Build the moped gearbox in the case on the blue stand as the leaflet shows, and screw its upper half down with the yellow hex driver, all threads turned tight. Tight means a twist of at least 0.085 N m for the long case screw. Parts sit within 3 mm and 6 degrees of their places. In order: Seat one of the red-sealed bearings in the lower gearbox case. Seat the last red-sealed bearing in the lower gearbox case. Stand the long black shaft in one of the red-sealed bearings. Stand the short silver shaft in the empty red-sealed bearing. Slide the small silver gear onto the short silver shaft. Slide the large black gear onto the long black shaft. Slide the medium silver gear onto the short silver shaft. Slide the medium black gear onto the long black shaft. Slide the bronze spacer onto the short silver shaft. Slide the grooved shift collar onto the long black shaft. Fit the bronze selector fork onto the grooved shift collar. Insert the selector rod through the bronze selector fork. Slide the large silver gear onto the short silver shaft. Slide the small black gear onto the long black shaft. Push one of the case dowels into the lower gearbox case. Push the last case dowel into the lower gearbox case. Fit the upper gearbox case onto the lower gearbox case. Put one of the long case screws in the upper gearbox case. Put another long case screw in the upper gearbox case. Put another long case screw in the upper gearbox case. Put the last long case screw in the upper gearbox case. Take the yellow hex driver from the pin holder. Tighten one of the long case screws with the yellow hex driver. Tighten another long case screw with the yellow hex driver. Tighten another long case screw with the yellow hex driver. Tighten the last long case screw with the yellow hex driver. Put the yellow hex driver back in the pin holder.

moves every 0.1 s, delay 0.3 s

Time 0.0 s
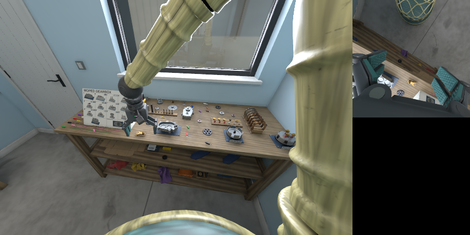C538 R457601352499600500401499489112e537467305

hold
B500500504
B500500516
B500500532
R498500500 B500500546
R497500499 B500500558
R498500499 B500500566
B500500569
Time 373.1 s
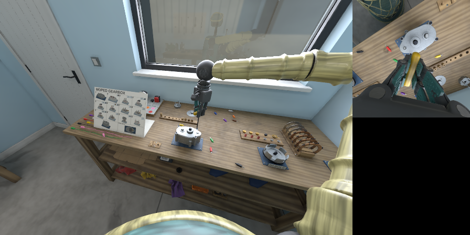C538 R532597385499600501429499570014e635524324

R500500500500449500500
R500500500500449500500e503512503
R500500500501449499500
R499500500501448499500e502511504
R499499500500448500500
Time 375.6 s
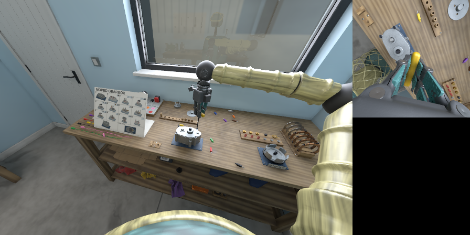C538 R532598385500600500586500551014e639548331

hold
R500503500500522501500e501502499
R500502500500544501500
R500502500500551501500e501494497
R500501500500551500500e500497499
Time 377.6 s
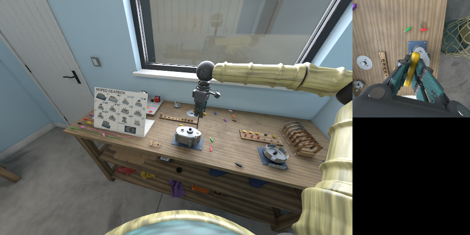C538 R532598385499600500423499436014e638535327

R500503501500550501500
R500503501500551500500e498491498
R499503501500550500500
R500503501500551500500e497491497
R500503500501552500500
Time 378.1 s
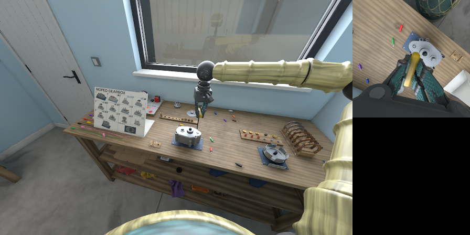C538 R532598385499600500402499517014e636529325

R500503500501553500500e498490496
R500502500500553500500
R500502501500552500500e495488497
R499500500500539500500
R499497500500518500500
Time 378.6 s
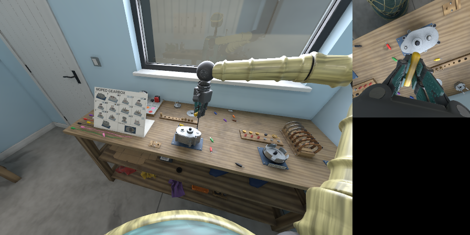C538 R532598385499600501460499591014e635523323

R499496500500490500500
R499497500500465499500e503509504
R499499500500452499500
R500500500500449500500e505514504
R500500500500448500500
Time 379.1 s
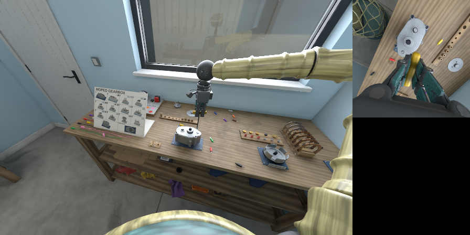C538 R532597385499600501488499599014e634522323

R500500500500449500500e504513504
R499500500500449500500
R499500500501448499500e503512504
R499500499501448499500
R500500499500448500500e503512503
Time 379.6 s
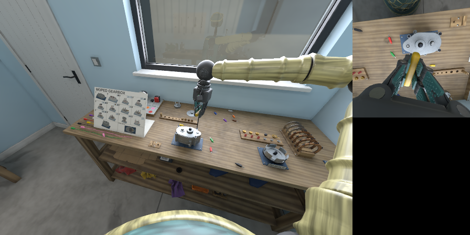C538 R532597385499600500411499546014e636528325

R500499500500448500500
R500500500500448500500e502511503
R499500500500448499500
R499500500501448499500e502512504
R499499500501448500500
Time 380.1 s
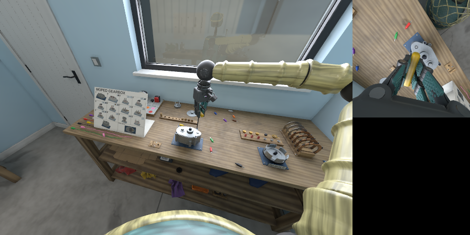C538 R532597385499600501412499452014e638534326

R500500500500448500500e502511503
R500500500500448499500
R499500500500449499500e501508503
R499500499500448500500
R500500499500448500500e501509502
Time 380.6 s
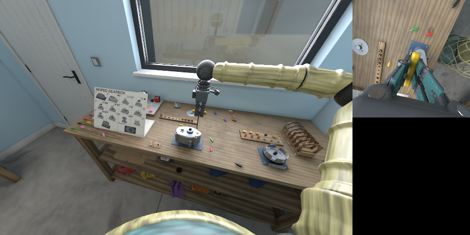C538 R532598385499600500491500400014e638540328

R500500499501448500500
R499500500500449500500e500509503
R499499500500448499500
R499500500500448499500e500508503
R499500499500448500500
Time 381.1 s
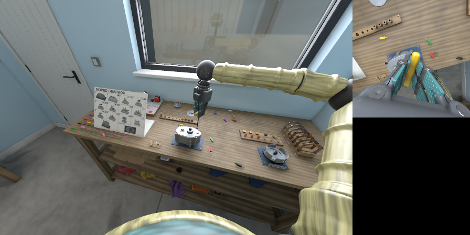C538 R532598385499600501578501437014e639544329

R500500499500448500500e501509502
R500499500501453500500
R500501500500467500500
R500502500500482500500
R500504500
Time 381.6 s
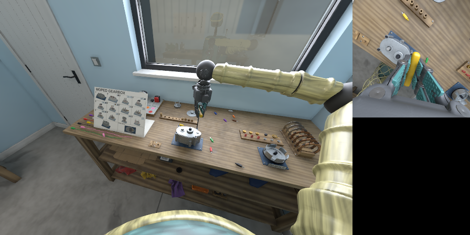C538 R532598385499600500593501537014e639548330

R499504499500498500500
hold
R499503500
hold
hold
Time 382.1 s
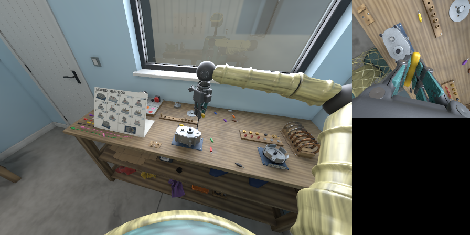C538 R532599385499600501586500552014e639548331

R500503500500522500500e501502500
R500502500500543500500
R500501500500551500500e499495499
R500501500500552500500
R500501500500551500500e500494498
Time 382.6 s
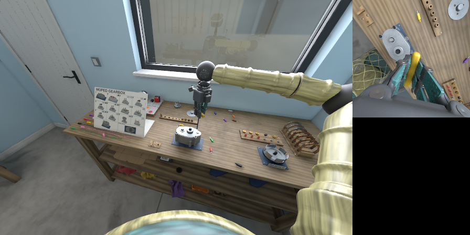C538 R532599385499600500597501524014e639548330

R499501500500552500500
R499501500500551500500e500493498
R499501500500551500500
R499501500500551501500e500494498
R499502500500551501500
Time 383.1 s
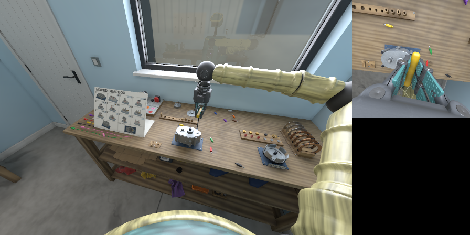C538 R532598385500600500581501441014e639544330

R499502500500551501500e499494498
R499503500500551500500
R499503501500550500500e499494498
R500503501500550501500
R500503501501551501500e501495497
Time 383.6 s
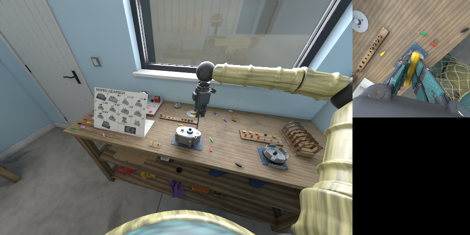C538 R532599385499600500497500400014e638539328

R500503500501551500500
R499503500500551500500e499492498
R500503501500550500500
R500503501500550500500e499492497
R500503500501551500500
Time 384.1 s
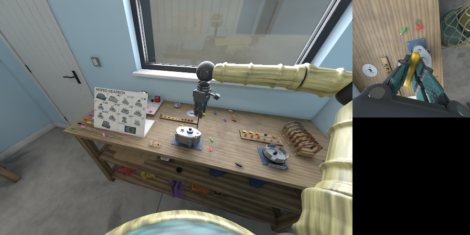C538 R532599385499600500412500453014e638535327

R500503500501551500500e498492497
R500503501501550500500
R500503501500550500500e497491498
R500503501500552500500
R500502500500553500500e497490497
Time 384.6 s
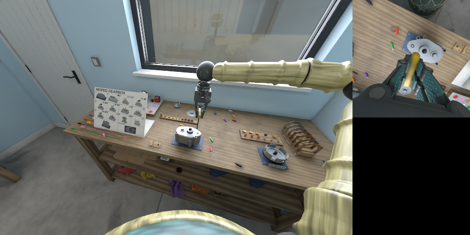C538 R532598385499600500407499536014e637529325

R500502500501553500500
R499502500500553500500e495488497
R499499500500539499500
R499495500500517499500
R499494500500490500500e501501500
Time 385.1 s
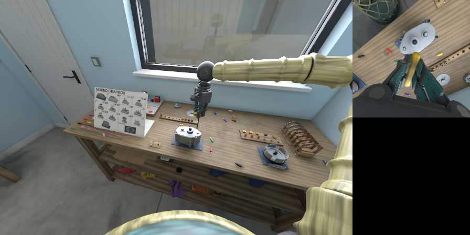C538 R532599385498600501478499598014e635523323

R499496500500465500500e504510503
R500500500500452500500e504513504
R500501500500449500500e504513504
R499499500500449500500
R499499499501449499500e503512504
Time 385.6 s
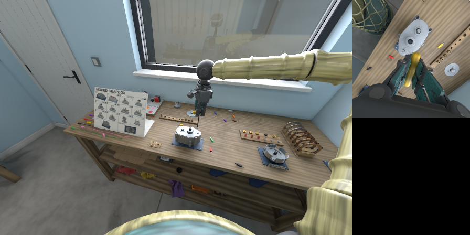C538 R532597385499600500460499592014e635525324

R499500499501448499500
R500501500500448500500e503512504
R500500501500449500500
R500500500500448499500e502511504
R499499499500448499500
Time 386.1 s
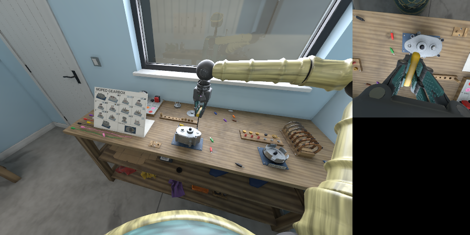C538 R532597385499600501404499528014e637531326

R499500500500448500500e502511503
R499500500500448500500
R500500500501449500500e502511503
R499499500501449500500
R500500499500448499500e501510503
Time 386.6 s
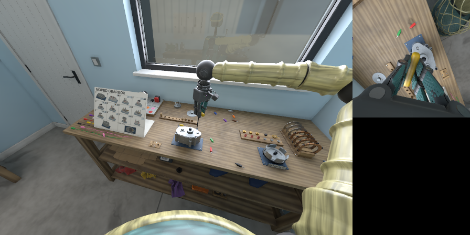C538 R532597385499600500423499436014e638536327

R500500499500448499500
R499500500500448500500e501510503
R499499500500448500500
R500500500501449499500e501508502
R499500499501448500500
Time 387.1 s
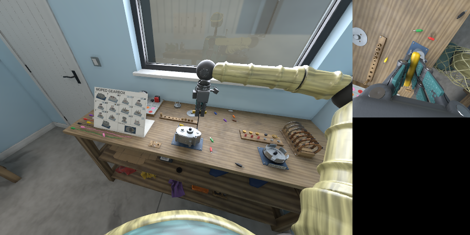C538 R532597385499600500511500401014e639541329

R499500499500448500500e500509503
R499499500500448499500
R500501500500448499500e500508503
R500500499500448500500
R500499499500449500500e500508502
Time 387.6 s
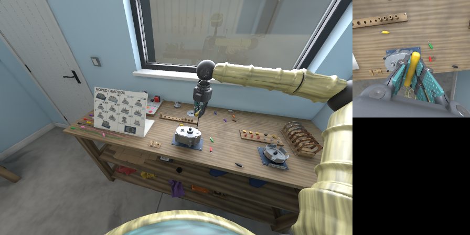C538 R532597385499600500593501462014e639545330

R500500500500454500500
R500501500500467500500
R500502500500482500500
R499505499500492500500
R499506500e500506502
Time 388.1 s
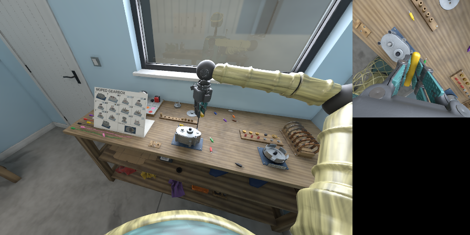C538 R532598385499600500591501542014e640549330

hold
R500503500
hold
hold
R500502500500522500500
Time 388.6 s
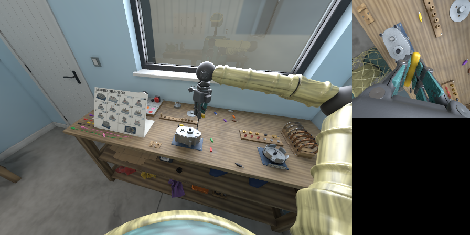C538 R532599385499600500586501552014e640550331

R499501500500543500500e499495499
R499501500500551500500
R499501500500551500500e499494499
R500501500500551500500
R500501500500551500500e499495499
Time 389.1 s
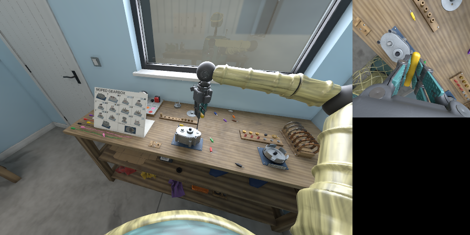C538 R532599385499600500599501514014e639548330

R499501500500551500500
R499501500500551500500
R499501500500551500500e500493498
R499501500500550500500
R500502501500550501500e500495498
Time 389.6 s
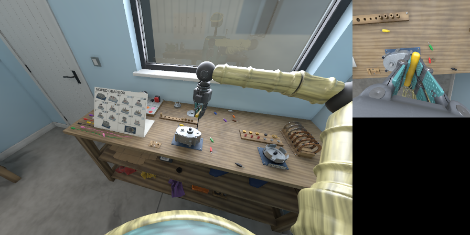C538 R532599385499600500568501426014e639543329

R500502501500551501500
R499502500500551500500e499493498
R499500500500551500500
R499500500501550500500e499493498
R500500500501550500500
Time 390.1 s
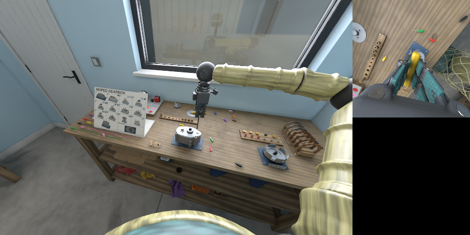C538 R532599385499600500478499402014e638540328

R500500501500550501500e499492497
R500500501500551501500
R499500500501551500500e499492497
R499500500501551500500
R500500500501551500500e498491497
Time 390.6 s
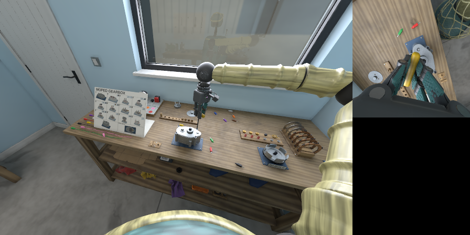C538 R532599385499600499408499461014e638535327

R500500501500551500500
R500500500500550500500e498490497
R499500500501550500500
R499500500501550499500e497489497
R499500500500551500500
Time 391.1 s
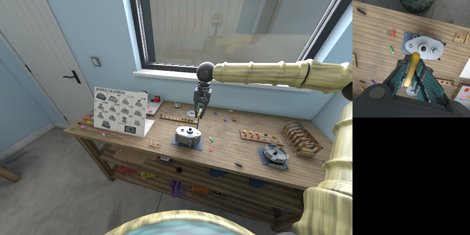C538 R532599385499600499416499553014e637530325

R500499501500552500500e496489497
R500497500500541500500
R500500500500485500500
hold
hold
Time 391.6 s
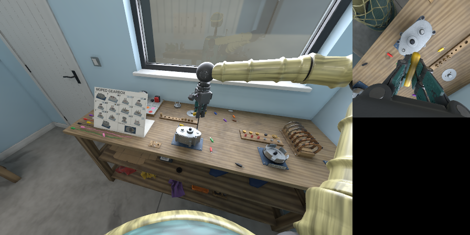C538 R532599385499600500493500600014e635524324

hold
hold
R499500499501506499500
R499500499501513500500e499499500
R499501500500516500500
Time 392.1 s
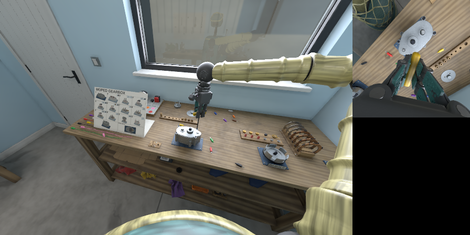C538 R532599385499600500473500596014e635525324

R499500500500515500500
R499500500500509500500
hold
hold
R499496500500497501500
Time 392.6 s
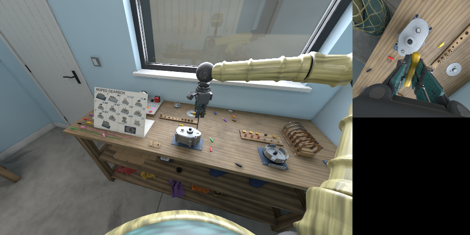C538 R532600385499600500495500600014e634523324

R499491500500492500500
R498484500501493500500e500499499
R495484503501495500500
R484491514500492500500
R471499525500486500500
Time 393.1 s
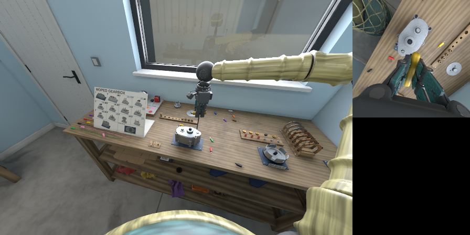C538 R532597385499600500488500599014e634523323

R463504533500482499500e463501531
R462506534500480500500e462506532
R463506534501480500500e461507530
R463507534501480500500e460507528
R461507535501480500500e459509527
